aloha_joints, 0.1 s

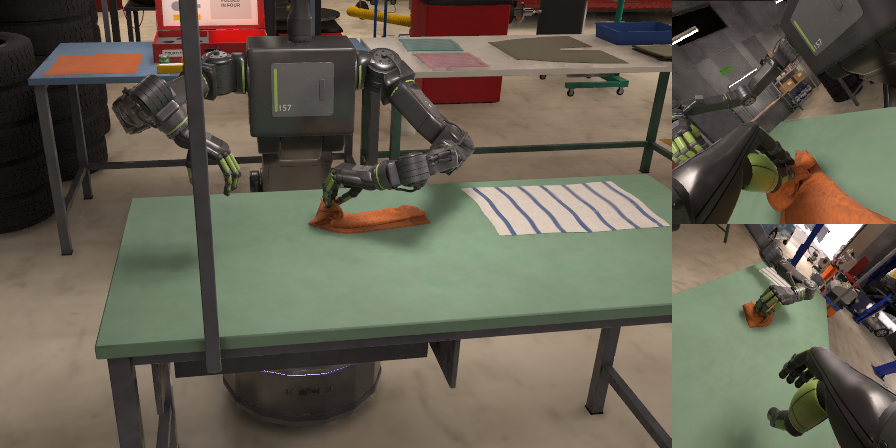R joints 83 37 -56 61 104 -97 -61, 559 -225 956, 1 0 -100, 3 100 0, 44, tips 15 17 124, 21 76 125, 4 76 125, -13 77 122, -27 79 109. L joints 59 29 -55 77 126 -89 -79, 426 45 855, -26 -44 -86, 45 74 -51, 0, tips 15 -40 125, 22 -53 127, 5 -53 127, -12 -47 122, -27 -49 109. Torso joints 306. Base. Camera 1961 -155 1529, -90 12 -43, 13 99 1
[1.031, 0.504, -0.955, 1.340, 2.201, -1.552, -1.371, 0.00, 0.015, -0.040, 0.125, 0.022, -0.053, 0.127, 0.005, -0.053, 0.127, -0.012, -0.047, 0.122, -0.027, -0.049, 0.109, 1.454, 0.650, -0.979, 1.072, 1.818, -1.684, -1.059, 0.46, 0.015, 0.017, 0.124, 0.021, 0.076, 0.125, 0.004, 0.076, 0.125, -0.013, 0.077, 0.122, -0.027, 0.079, 0.109, 0.306, 0.000, 0.000, 0.000]

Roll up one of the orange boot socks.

[0.973, 0.488, -0.916, 1.268, 2.263, -1.576, -1.446, 0.00, 0.021, -0.079, 0.104, 0.019, -0.028, 0.114, 0.005, -0.040, 0.119, -0.012, -0.048, 0.122, -0.027, -0.049, 0.109, 1.454, 0.650, -0.979, 1.072, 1.818, -1.684, -1.059, 0.46, 0.015, 0.016, 0.124, 0.021, 0.076, 0.125, 0.004, 0.077, 0.125, -0.013, 0.077, 0.122, -0.027, 0.079, 0.110, 0.306, 0.000, 0.000, 0.000]
